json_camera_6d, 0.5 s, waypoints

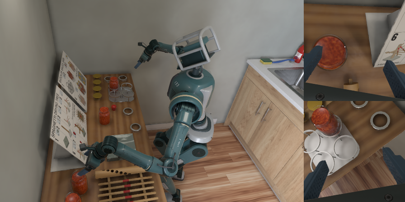R -107 -280 1703, -61 56 57, 20 -58 79, 88. L -321 296 1064, -68 53 51, 5 -66 75, 99. Base. Camera 1082, 10 -78 -62
{"right": {"position": [-0.107, -0.280, 1.703], "rotation": [-0.770, -0.592, -0.238, 0.204, -0.581, 0.788], "gripper": 0.088}, "left": {"position": [-0.321, 0.296, 1.064], "rotation": [-0.730, -0.538, -0.421, 0.053, -0.659, 0.751], "gripper": 0.099}, "base": [0.000, 0.000, 0.000]}

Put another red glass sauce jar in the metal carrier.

{"right": {"position": [-0.101, -0.283, 1.704], "rotation": [-0.773, -0.593, -0.227, 0.212, -0.577, 0.788], "gripper": 0.088}, "left": {"position": [-0.347, 0.328, 1.036], "rotation": [-0.778, -0.427, -0.460, -0.104, -0.635, 0.765], "gripper": 0.096}, "base": [0.000, 0.000, 0.000]}
